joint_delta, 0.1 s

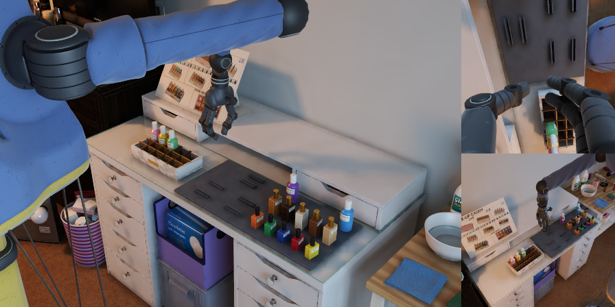R joints 93 29 -115 95 -67 4 -4, 771 -140 197, -5 2 -100, -94 34 5, 24, tips 0 -24 177, 15 23 178, -15 23 178. Torso joints 838. Base. Camera -639 -1132 1136, 71 48 -51, 55 -83 -1

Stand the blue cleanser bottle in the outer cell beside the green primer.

R501544493507499498468499t500499500i500500500m500500500 B500500500
